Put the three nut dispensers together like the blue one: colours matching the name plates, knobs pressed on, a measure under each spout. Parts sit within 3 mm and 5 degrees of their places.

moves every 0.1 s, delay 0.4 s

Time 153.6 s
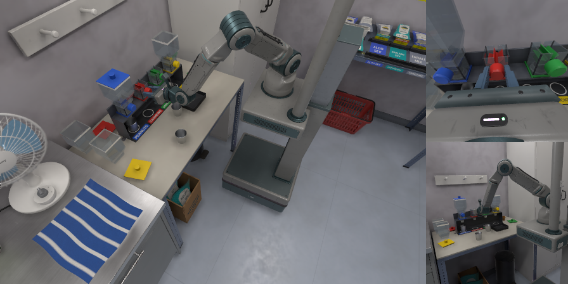C553 R422692468415527544546500589033e521603442

hold
R501501498
R498501499
R496500501
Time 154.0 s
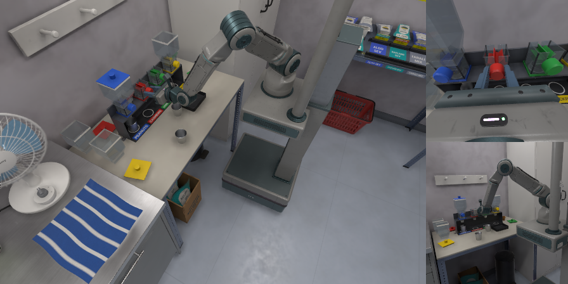C553 R423692468415526545547500588033e522603441

R497500502
R499500503500500500515
hold
R501499501
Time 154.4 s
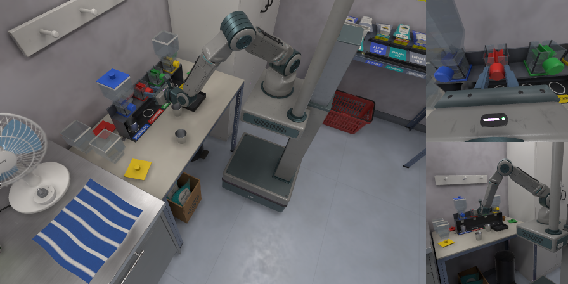C553 R423692467415526545547500589033e522603441

hold
R504499498
R515498492
R527498485
